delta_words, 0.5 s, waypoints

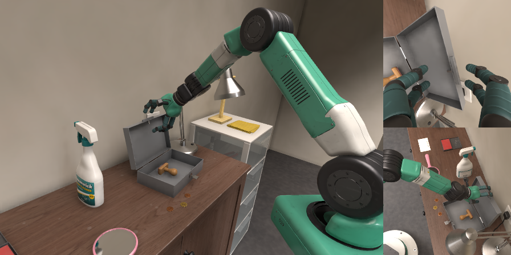R -124 311 890, -64 71 30, -51 -68 53, 74, tips 18 -45 146, 18 45 147, -18 45 146, -18 -45 146. Camera 534, 4 34 94, 99 -10 0

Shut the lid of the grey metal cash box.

R left 32 away 16 tipaway 10 ccw 9 tipright 4 open 1t500500500i500500500m500500500r500500500
